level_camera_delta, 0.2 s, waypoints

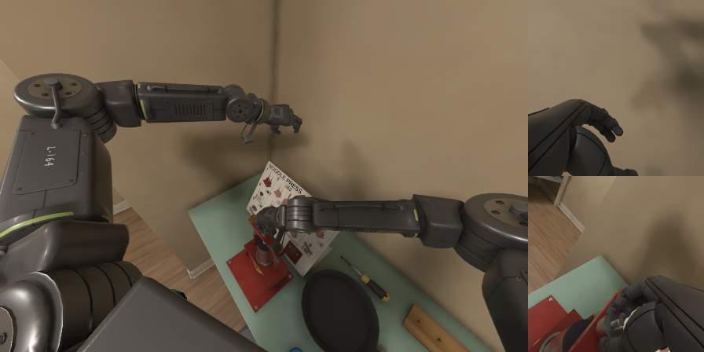R 6 509 270, 0 100 -1, -71 1 70, 21, tips 11 23 105, 20 56 106, 5 56 105, -8 34 49, -18 33 44. L 74 294 507, 27 79 55, -96 28 8, 41, tips 12 -13 105, 20 -66 106, 5 -66 105, -8 -34 55, -18 -33 50. Base. Camera 800, 0 70 71, 100 0 0

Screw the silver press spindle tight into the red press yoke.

R500500500502554501486t504516496i498491498m501493498r500500500l501500501 L500499498500500500499t500500500i500500500m500500500r500500499l500500500 B500499500
